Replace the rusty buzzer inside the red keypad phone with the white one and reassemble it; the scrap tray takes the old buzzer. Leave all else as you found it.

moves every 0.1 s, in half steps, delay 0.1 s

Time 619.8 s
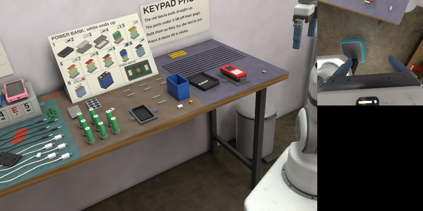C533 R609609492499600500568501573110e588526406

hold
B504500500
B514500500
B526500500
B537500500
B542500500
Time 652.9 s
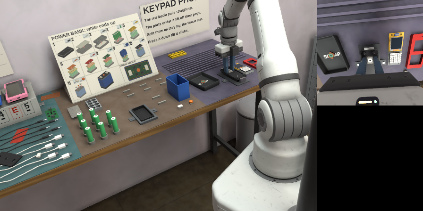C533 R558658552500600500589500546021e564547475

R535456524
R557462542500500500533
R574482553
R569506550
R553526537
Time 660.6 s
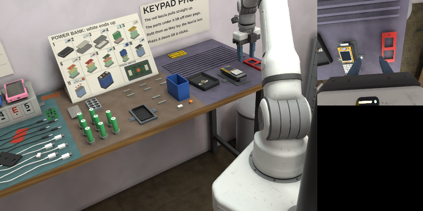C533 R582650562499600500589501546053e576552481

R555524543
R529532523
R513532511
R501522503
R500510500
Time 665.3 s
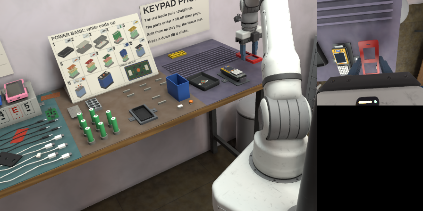C533 R579650560500600500589499546051e573549478

R421500439
R435506450
R458516468
R479524483
R494522495
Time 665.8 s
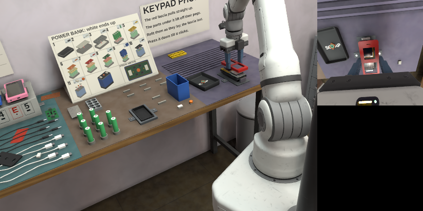C533 R562652546501600500589499546051e565542469

R498516499
R500512500
R500512500
R500510500
R500508500
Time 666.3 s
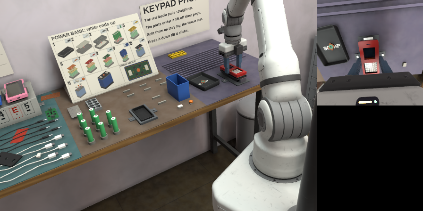C533 R561657546500600500589500546051e565544471

R500506500
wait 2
R500506500
R500510500
R500514500
R500518500
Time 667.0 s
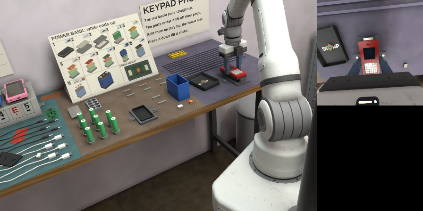C533 R561657546500600500589500546051e565544471

R500514500
R500510500
R500502500
R500496500
R500494500
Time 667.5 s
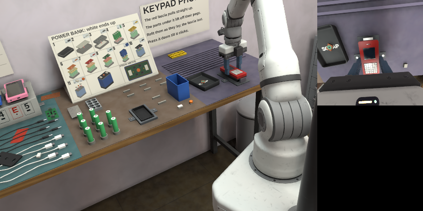C533 R561658546500600500589500546051e565544471

hold
hold
R500494500500500500513
hold
hold
hold
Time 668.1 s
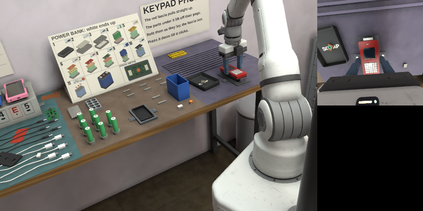C533 R561657546500600500589500546064e565544471

R500494500
R501482498
R502460496
R505436489
R512422477500500500516
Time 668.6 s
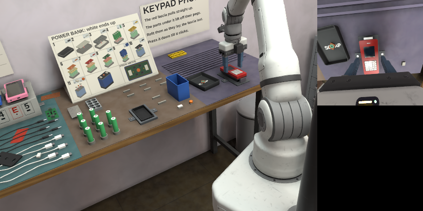C533 R561653546500600500589500546064e565542469

R521420457
R529426445
R532432440
R526446448
R518464464
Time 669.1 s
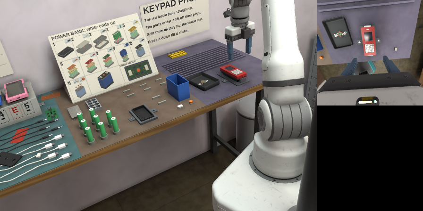C533 R567634535500600500589500546080e567533453

R510480480
hold
hold
hold
hold
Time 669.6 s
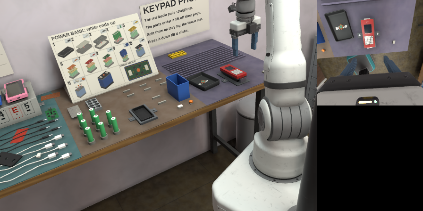C533 R569629530500600500589500546080e568531446

hold
hold
hold
hold
hold
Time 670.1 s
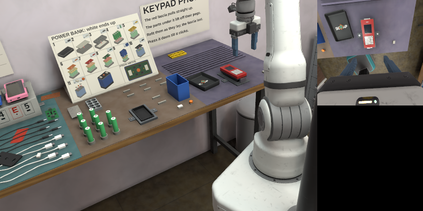C533 R569629530500600500589500546080e568531447

hold
hold
hold
hold
hold
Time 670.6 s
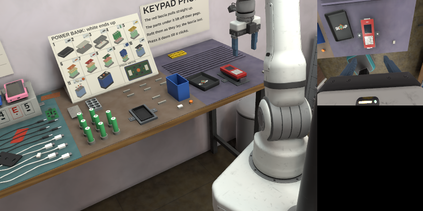C533 R569629530500600500589500546080e568531447

done
